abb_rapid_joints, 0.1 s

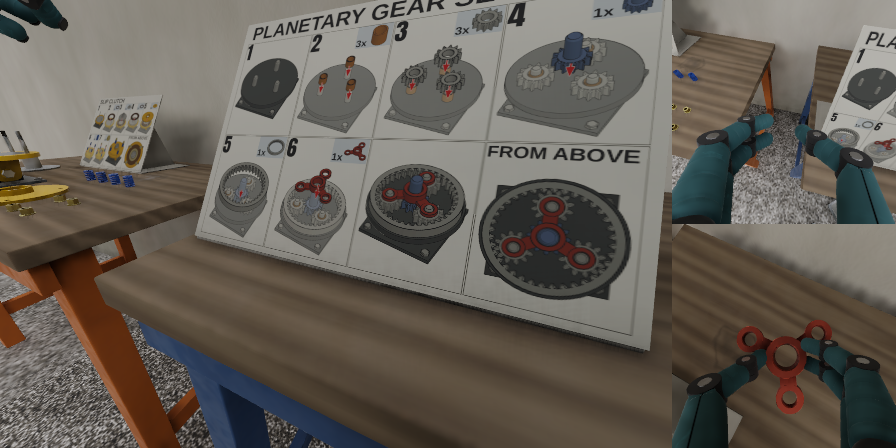R joints 62 100 -28 99 90 -74 118, 548 -470 167, 46 -3 -89, -9 -100 -1, 35, tips 0 -25 144, 12 26 146, -12 27 146. L joints 113 98 -73 133 -103 52 -42, 517 203 233, 69 -32 -65, -42 -91 0, 23, tips 0 21 146, 12 -20 146, -12 -20 146. Torso joints 422. Base. Camera 193 -18 140, 90 -18 -39, -20 -98 0
T_ROB_R: MoveAbsJ [61.8,99.8,-28.4,98.9,89.5,-73.6,118.3], vmax, fine, tool0;
T_ROB_R: g_MoveTo 34.8;
T_ROB_R: Set_thumb [0.0,-25.4,144.3];
T_ROB_R: Set_index [11.5,25.9,145.7];
T_ROB_R: Set_middle [-11.5,27.0,145.9];
T_ROB_L: MoveAbsJ [112.7,98.3,-72.9,133.0,-103.2,51.8,-41.6], vmax, fine, tool0;
T_ROB_L: g_MoveTo 23.3;
T_ROB_L: Set_thumb [0.0,20.8,145.5];
T_ROB_L: Set_index [11.5,-19.6,146.4];
T_ROB_L: Set_middle [-11.5,-19.6,146.4];
Set_torso [421.7];
Set_base [0.0,0.0,0.0];

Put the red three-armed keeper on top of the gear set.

T_ROB_R: MoveAbsJ [62.0,99.8,-28.3,99.2,89.3,-73.9,118.7], vmax, fine, tool0;
T_ROB_R: g_MoveTo 20.1;
T_ROB_R: Set_thumb [0.0,1.6,133.2];
T_ROB_R: Set_index [11.5,4.0,138.7];
T_ROB_R: Set_middle [-11.5,2.2,137.8];
T_ROB_L: MoveAbsJ [112.6,98.7,-73.0,133.0,-103.1,51.4,-41.8], vmax, fine, tool0;
T_ROB_L: g_MoveTo 23.2;
T_ROB_L: Set_thumb [0.0,20.7,145.6];
T_ROB_L: Set_index [11.5,-19.5,146.7];
T_ROB_L: Set_middle [-11.5,-19.8,146.3];
Set_base [-22.6,29.1,-4.3];
